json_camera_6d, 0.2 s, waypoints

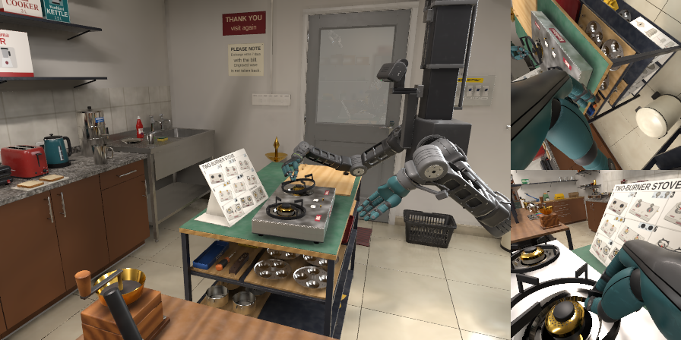R 191 45 1763, 12 89 -45, -91 -8 -40, 0, tips 18 41 123, 17 49 125, 7 45 61, -11 43 56. L 333 135 1003, -75 66 1, -12 -13 -98, 96, tips 15 12 123, 21 -106 124, 4 -106 125, -13 -107 122. Base. Camera 1496, 0 -97 -26
{"right": {"position": [0.191, 0.045, 1.763], "rotation": [0.388, -0.459, -0.800, -0.914, -0.077, -0.399], "gripper": 0.000, "thumb": [0.018, 0.041, 0.123], "index": [0.017, 0.049, 0.125], "middle": [0.007, 0.045, 0.061], "ring": [-0.011, 0.043, 0.056]}, "left": {"position": [0.333, 0.135, 1.003], "rotation": [0.651, 0.737, -0.181, -0.125, -0.131, -0.983], "gripper": 0.096, "thumb": [0.015, 0.012, 0.123], "index": [0.021, -0.106, 0.124], "middle": [0.004, -0.106, 0.125], "ring": [-0.013, -0.107, 0.122]}, "base": [0.000, 0.000, 0.000]}

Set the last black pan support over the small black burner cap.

{"right": {"position": [0.191, 0.046, 1.763], "rotation": [0.431, -0.458, -0.777, -0.895, -0.107, -0.434], "gripper": 0.000, "thumb": [0.023, 0.063, 0.113], "index": [0.020, 0.033, 0.118], "middle": [0.007, 0.044, 0.063], "ring": [-0.010, 0.043, 0.056]}, "left": {"position": [0.333, 0.134, 1.003], "rotation": [0.651, 0.737, -0.181, -0.125, -0.131, -0.984], "gripper": 0.096, "thumb": [0.015, 0.012, 0.123], "index": [0.021, -0.106, 0.124], "middle": [0.004, -0.106, 0.125], "ring": [-0.013, -0.107, 0.122]}, "base": [0.000, 0.000, 0.000]}
